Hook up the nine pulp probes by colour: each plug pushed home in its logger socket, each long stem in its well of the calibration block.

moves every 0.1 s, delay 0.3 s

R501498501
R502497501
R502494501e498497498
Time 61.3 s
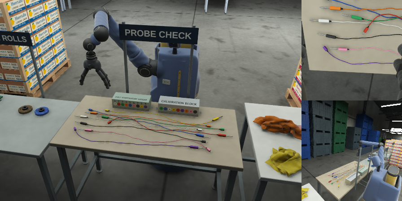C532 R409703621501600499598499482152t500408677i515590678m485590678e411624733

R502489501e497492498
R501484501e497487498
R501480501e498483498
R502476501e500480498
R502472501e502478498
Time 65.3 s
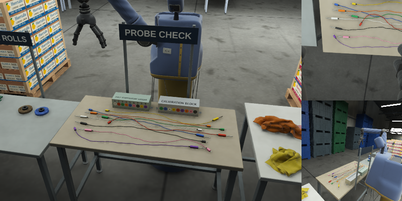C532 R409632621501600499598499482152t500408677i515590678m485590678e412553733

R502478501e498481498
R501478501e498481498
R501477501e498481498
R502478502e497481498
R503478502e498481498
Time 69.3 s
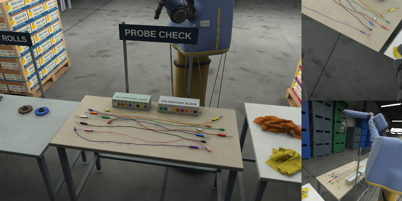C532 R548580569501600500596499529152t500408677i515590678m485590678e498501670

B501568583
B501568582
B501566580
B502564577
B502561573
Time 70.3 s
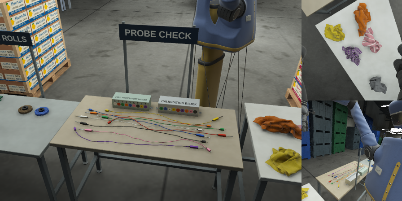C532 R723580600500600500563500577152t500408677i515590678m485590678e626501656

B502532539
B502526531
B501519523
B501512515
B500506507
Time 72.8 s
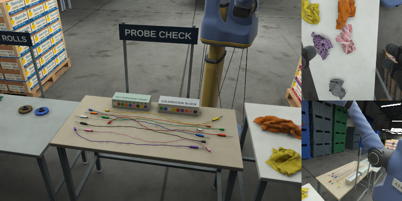C532 R746611625501600500527500596114t500428677i515565678m485565678e640512660

R463539493500492500500t500509500i500488500m500488500e471524488
R464538494500492501500t500509500i500488500m500488500e477510500
R464538495499492501500t500510500i500488500m500488500e479509502
R464537495499492501500t500509500i500488500m500488500e475517497
R464538494500492500500t500510500i500488500m500488500e473524493
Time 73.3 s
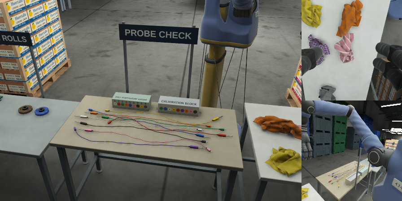C532 R726634620501600501511499599084t500440677i515547678m485547678e623523655

R463539492500492500500t500511500i500488500m500488500
R463539492499491500500t500512500i500488500m500488500
R464539493499491501500t500512500i500488500m500488500
R464538494499492501500t500512500i500495500m500495500
R465538495499492500500t500512500i500495500m500495500
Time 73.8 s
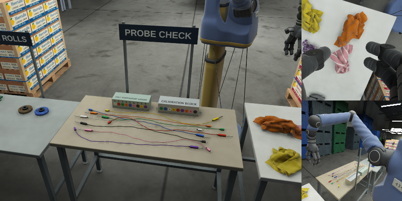C532 R707656616501600501495499600052t500456677i515530678m485530678e608534654

R464538494499492500500t500512500
R463538493499492501500t500503499i500497499m500497499
R464538493499492501500t500512496i500489497m500489497
R465539493499492500500t500503500i500499500m500499500e492508500
R464539493500492500500t500512497i500493498m500493498
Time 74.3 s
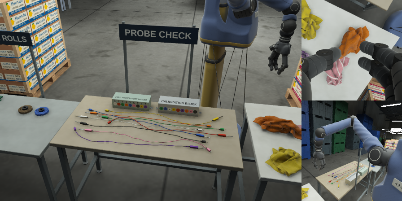C532 R687678611501600500479500598027t500472677i515522678m485522678e598543654

R464538493500491500500t500498502i500505502m500505502
R464538493499491500500t500503499i500498499m500498499
R463538493499492500500t500497502i500505501m500505501
R463537494499492500500i500503501m500503501
R464537494499492501500
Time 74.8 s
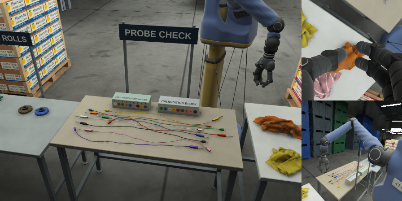C532 R668701606501600501464499593017t500478675i515518677m485518677e594547654

R464538495499492501500
R465538498499493500500
R465537502499494500500
R466535507499495500500
R467535513499495500500
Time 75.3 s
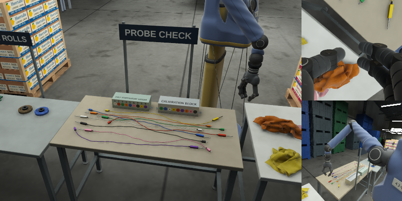C532 R649723602500600501450500587021t500477676i515521678m485521678e593553651

R468534519499496500500
R468533523
R468532527500499500500
R469532531500499500500
R470531532e497519493
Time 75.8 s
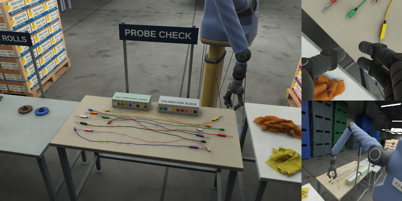C532 R631743609500600500444500583021t500477676i515521678m485521678e592559648

R471530531e497520493
R476525527499499500500
R481518521
R490509511
hold
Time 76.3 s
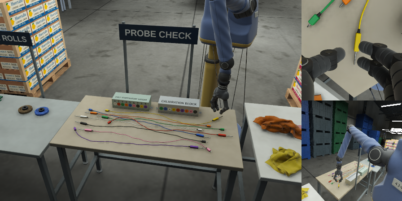C532 R615761625500600500442500582021t500477676i515521678m485521678e591567645

hold
hold
hold
hold
R500498502
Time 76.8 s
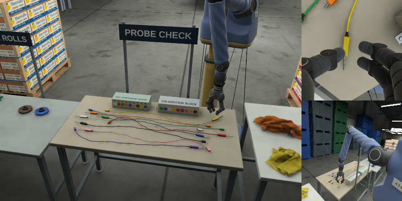C532 R612763627500600499442501582021t500477676i515521678m485521678e591569644

hold
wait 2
R504508499500501500500
R507517496501502500500
R507522495501502501500
R506521496500502501500
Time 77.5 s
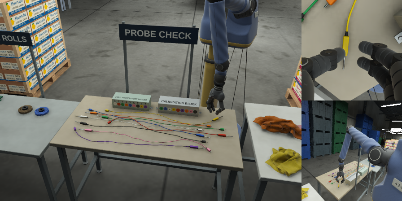C532 R613764627500600499443501582021t500477676i515521678m485521678e592570643

R505517498
R502513500
R500511501
R500511502
R500508502
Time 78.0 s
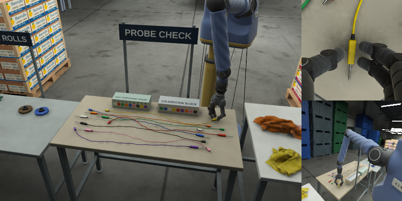C532 R616775625500600501445499584021t500477676i515521678m485521678e593581638

Rt500499501
hold
hold
R500506501m500501501
R500504501t500502501i500497500m500497500
R500502502t500503501i500496500m500496500
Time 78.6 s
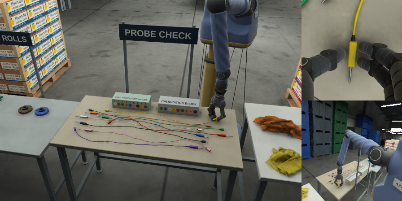C532 R616776625500600500445500584020t500478676i515521678m485521678e594582637

R500500502
Rt500504500i500496500m500496500
Rt500505500i500496500m500496500
R499500503i500496500m500496500
Rt500499500i500501500m500496500
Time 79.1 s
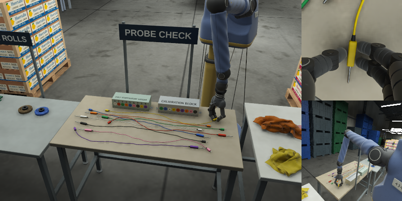C532 R616776625500600500445500584014t500480676i515517678m485517678e594582637

Rt500505498i500496499m500497499
Rt500518492i500486494m500488495
Rt500530485i500477490m500480490
Rt500532483i500475488m500477489
R499497502m500477489
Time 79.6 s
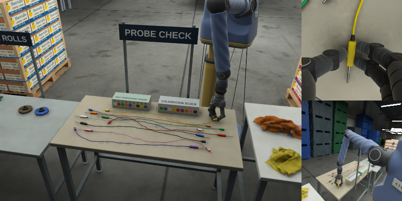C532 R616776625500600500445500584009t500483676i515515678m485514678e594582637

R498488500t500530484
R496477496501498501500e496485507
R487470486504493503500t500529484e497482508
R477469476506489504500
R470470472508487506500
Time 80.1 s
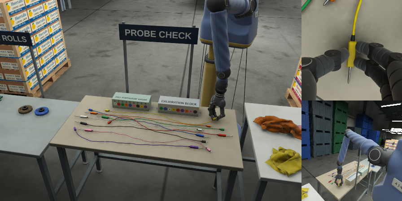C532 R615772624499600501444499583007t500484675i515515678m485514677e593577639

R467472473508486507500
R464478481507486507500
R459483489507486508500
R454488498506486509500
R450493506505486509500e508506492
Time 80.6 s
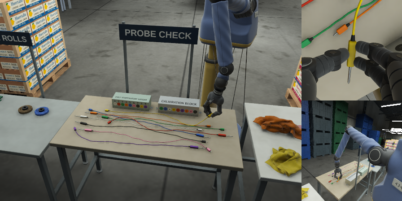C532 R598757611487598512427483566007t500484675i515515678m485514677e596568641

R448495510505485509500e506509492
R448496511505485509500
R448497510505486510500
R448497511505486510500
R448497511505486509500
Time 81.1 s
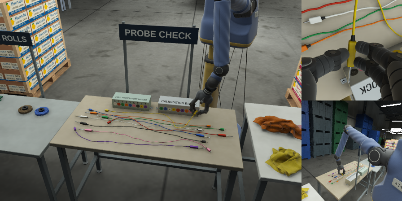C532 R571754613468593516416464541007t500484675i515515678m485514677e601568638

R450497511504486509500
R458497510503488508500
R468497508503491506500e500515495
R483498505501495504500
hold
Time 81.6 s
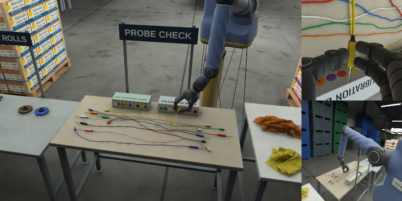C532 R543753618450586513416448516007t500484675i515515678m485514677e605572634

hold
hold
Ri500475488m500476488
hold
R500506502
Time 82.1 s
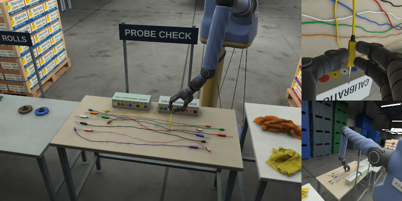C532 R539753619447584512417445512007t500484675i515515678m485514677e604573634

R501516504
R501523506
R501525505
R501525506
R502523506499500500500
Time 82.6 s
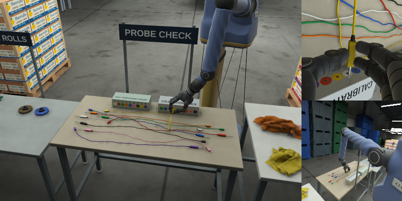C532 R539759621447584512417445512007t500484675i515515678m485514677e604579632

R501514504
R501505502
hold
R501498501
hold
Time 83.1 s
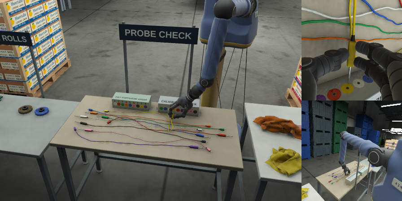C532 R540769622446584512417445513007t500484675i515515678m485514677e603588630

hold
R501499507
R502499512
R502498512
R502498509
R501498507
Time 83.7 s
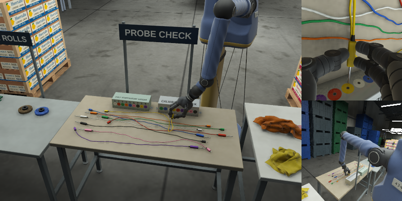C532 R540769624447584512417445513007t500484675i515515678m485514677e603588630

R501498506
hold
R500499502
hold
hold
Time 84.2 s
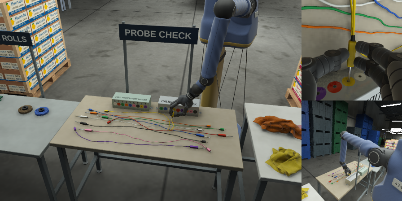C532 R541769628447584511417445513007t500484675i515515678m485514677e604587630

R502498508
R503498514t500528485
R503499517
R503499517
R503499515
R502499512
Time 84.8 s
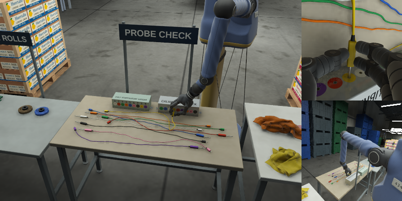C532 R542769631446584511417445513007t500484675i515515678m485514677e604587630

R502499510
R502499510
R502499509
R501500509
R501500508
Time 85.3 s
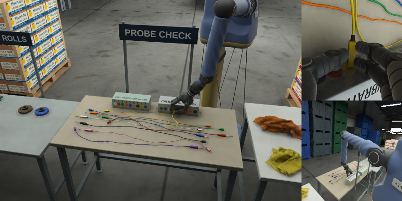C532 R543769636446584511417445513007t500484675i515514677m485514677e604586630

hold
Rt500530484m500477489
hold
Rt500523489i500481492m500482492
R501500504t500508497i500493498m500494498
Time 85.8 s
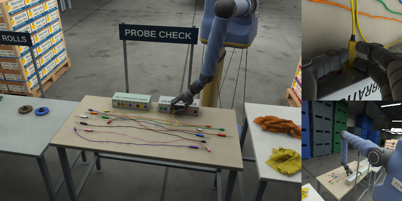C532 R543769637446584511417445513007t500485675i515515677m485514677e604586630

R500500502t500499500i500501500m500501500
R500500501t500498500i500502500m500502500
Rt500497500i500503500m500503500
Rt500497500i500503500m500503500
hold
Rt500499500m500502500
R501497501
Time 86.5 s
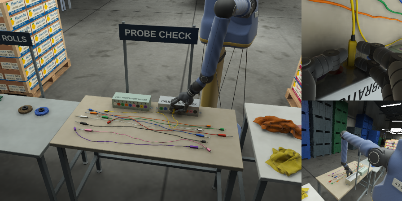C532 R543769637446584511417445513013t500481676i515518678m485517678e604587630

R504489497e497494503
R508480492499501499500
R512477487499505498500t500499500i500501500m500502500
R513477484499509497500
R516477480498513496500t500498501i500502500
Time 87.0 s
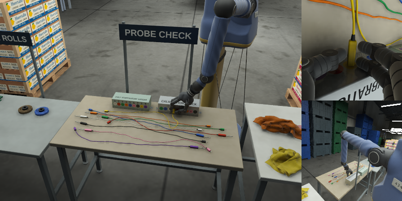C532 R544766636447584511417446513017t500480676i515519678m485519678e603582631

R519478477497517494500
R522482476497518494500i500501500
R524487478496518495500
R527493478495518495500
R529498479494518495500e490506503
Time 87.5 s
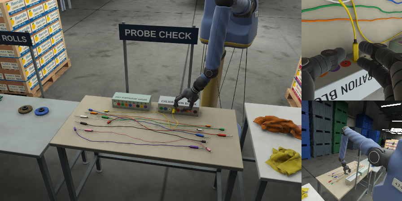C532 R553755625457588519418453533020t500478677i515521678m485521678e603570636

R530502479494518496500e489510502
R531504480494518497500
R532505480493517497500
R532504480493517497500
R532504480493518497500
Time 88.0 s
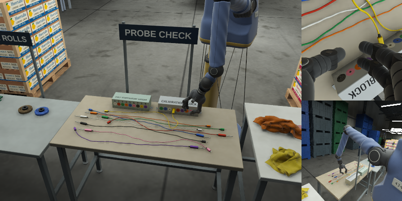C532 R568753613471593522432464563021t500478677i515521678m485521678e599570638

R531504480493518496500
R531504479493517496500
R532505479493517497500
R532505480493518497500e493517499
R531505481493518497500e492517500
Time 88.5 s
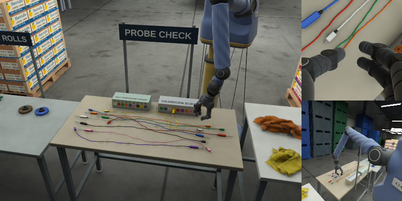C532 R586756601484597518456476586021t500478677i515521678m485521678e595573639

R531504481493517496500
R532504480493517496500
R532504480492518497500
R531504481493517497500
R526504485494514497500
